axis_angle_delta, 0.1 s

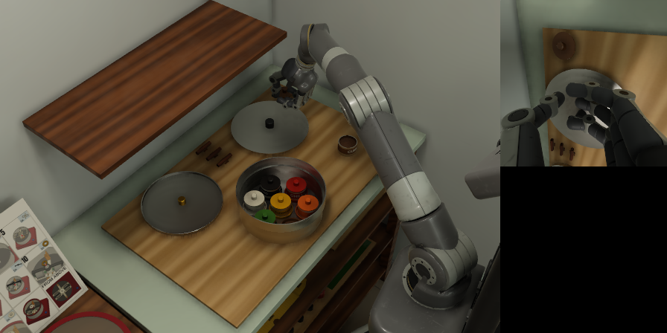R 675 -428 79, 31 -2 -95, -94 9 -32, 19, tips 0 -47 176, 30 -17 152, 0 -5 167, -30 -16 152. Base. Camera 4 872 1321, 37 -58 -73, -86 -50 -4

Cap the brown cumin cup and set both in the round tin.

position: 1.8 -3.6 -1.0; rotation: -0.04 -0.03 -1.00 9.5; gripper: 1.9; thumb: 0.0 -0.1 0.0; index: 0.0 0.0 0.0; middle: 0.0 0.0 0.0; ring: 0.0 0.0 0.0
base: 0.0 0.0 0.0
